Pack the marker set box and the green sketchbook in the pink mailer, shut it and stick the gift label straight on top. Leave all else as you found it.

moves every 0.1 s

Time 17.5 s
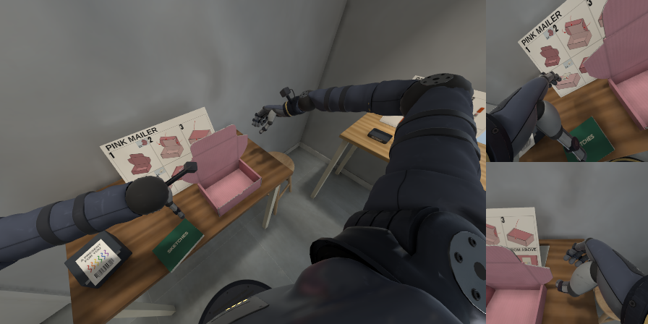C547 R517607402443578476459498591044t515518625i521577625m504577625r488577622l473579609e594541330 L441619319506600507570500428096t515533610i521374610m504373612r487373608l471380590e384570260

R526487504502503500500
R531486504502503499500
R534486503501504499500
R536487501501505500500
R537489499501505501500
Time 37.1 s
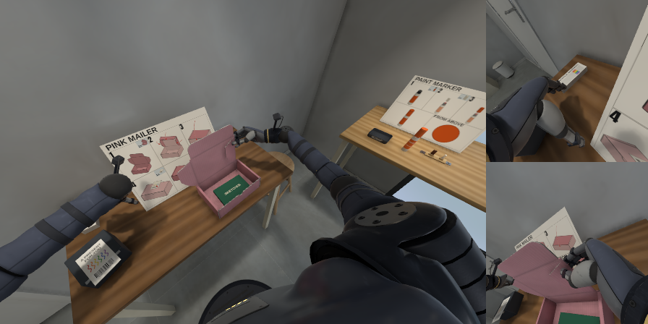C547 R489616385418524449447500585000t516543622i521557624m505557625r488559621l472556609e578607319 L380640325491596526596502526096t515516621i521394624m504390624r487389620l472392600e381589244

L447511500502485500500e499498499
L448510500502485500500
L450511500502485500500
L452511500502486500500
L460508500502489501500
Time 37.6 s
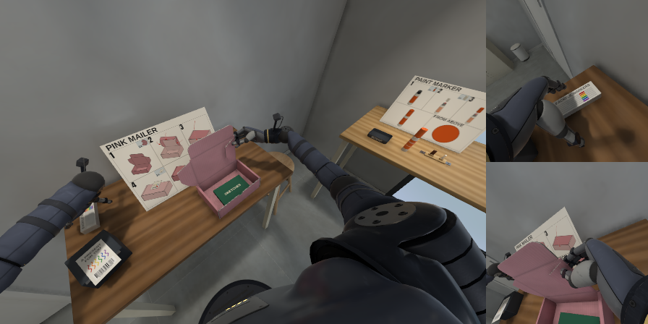C547 R489616385418524449447500585000t516543622i521557624m505557625r488559621l472556609e578607319 L351647325484595525585500552096t515516621i521394624m504390624r487389620l472392600e382589246

L471506500501492501500
L485503500501495500500
Rt499518492r500496498
L500500500
L500500500
Lt500498501i500502500m500503501r500504502l500504503
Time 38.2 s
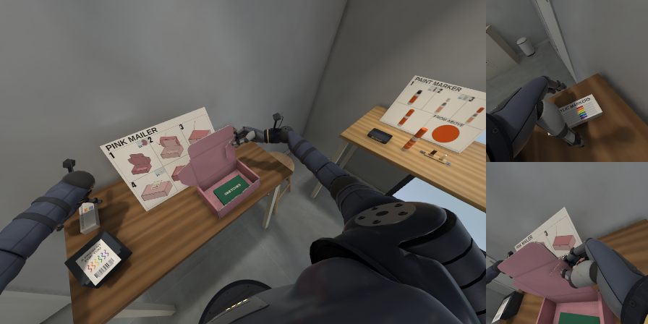C547 R489616385418524448447500585000t516543622i521557624m505557625r488559620l472556609e578607319 L343649324482595525581499559096t515516621i521394624m504390624r487389620l472392600e384589249

L500505499t500489503i500512501m500512502r500512502l501510506
L501512498500499501500t500488503i500512501m500512502r500513501l501510506
L501516498i501510500m500511501r500512500l501508504
L501518498500499500500i501509500m500512500r500511500l500509504
L500516499t500492500i500510500m500511500r500512500l500509503
